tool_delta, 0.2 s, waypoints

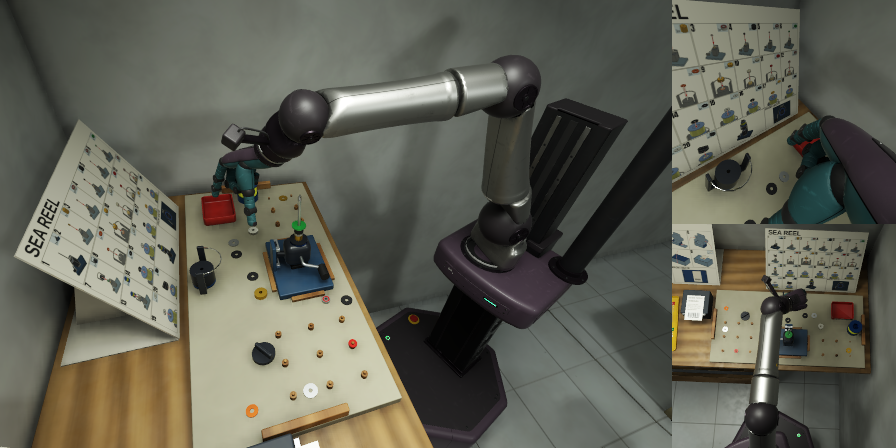R -156 411 525, -17 97 -19, -74 0 67, 69, tips 15 -11 123, 15 104 124, 6 43 74, -10 40 66, -22 39 59. Base. Camera 1484, 6 64 77, 100 -9 0

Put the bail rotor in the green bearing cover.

R517518525493496526499t500501501m500500500r500500500l500500500 B500500500
